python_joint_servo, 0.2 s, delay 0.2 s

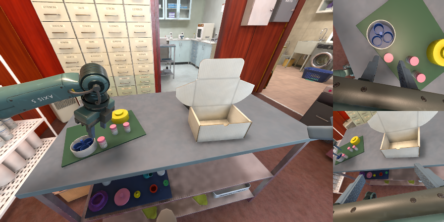R joints -5 68 70 143 -67 94 28, 282 -298 261, 68 41 -60, 41 -90 -15, 110. L joints 95 47 -84 112 -98 112 132, 440 248 105, 11 32 -94, 94 -34 0, 42. Torso joints 271. Base. Head 0 34. Camera 117 0 407, 83 0 -56, 0 -100 0
right.servo_j([-0.096, 1.184, 1.219, 2.490, -1.166, 1.642, 0.493])
right.gripper.move(0.110)
left.servo_j([1.661, 0.823, -1.468, 1.953, -1.709, 1.948, 2.302])
left.gripper.move(0.042)
torso.move(0.271)
base.move(0.000, 0.000, 0.000)
head.move(0.000, 0.600)

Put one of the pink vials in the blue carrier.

right.servo_j([-0.097, 1.181, 1.219, 2.492, -1.167, 1.642, 0.492])
left.servo_j([1.661, 0.821, -1.487, 1.949, -1.713, 1.934, 2.318])
torso.move(0.272)
